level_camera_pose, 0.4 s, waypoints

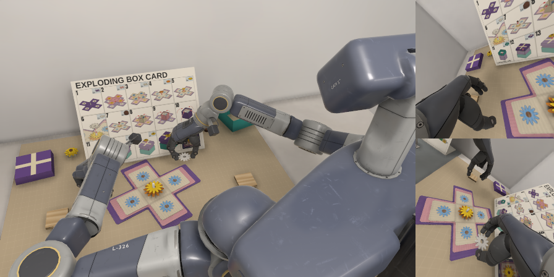R -61 716 777, 0 100 0, -100 0 -3, 37, tips 15 21 125, 24 73 125, 7 72 126, -10 40 65, -21 39 59. L -297 709 628, 0 100 0, 81 0 -59, 60, tips 15 -9 125, 24 -85 126, 6 -84 125, -10 -40 66, -22 -39 59. Camera 816, 1 64 77, 100 -2 0
R485679444500600500400500497037t500500500i500500500m500500500r500500500l500500500 L426677407500600500581500441060t500500500i500500500m500500500r500500500l500500500

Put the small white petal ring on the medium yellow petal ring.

R466680429500600500401500486034t500501500i500499500m500500499
